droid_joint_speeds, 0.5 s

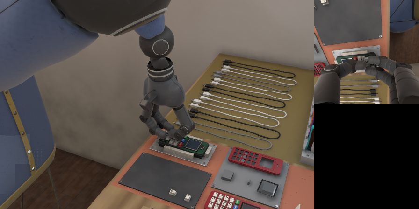R joints 121 -2 -97 121 -66 14 51, 470 242 32, 11 10 -99, -96 27 -8, 0, tips 0 -12 159, 15 11 161, -15 7 159. Torso joints 484. Camera 709 -463 573, -31 80 -52, 93 37 1

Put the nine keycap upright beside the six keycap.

[-0.08, 0.04, -0.01, -0.06, 0.04, 0.11, -0.08, 1.00, 0.000, 0.000, 0.000, 0.000, 0.000, 0.000, 0.000, 0.000, 0.000, 0.000]
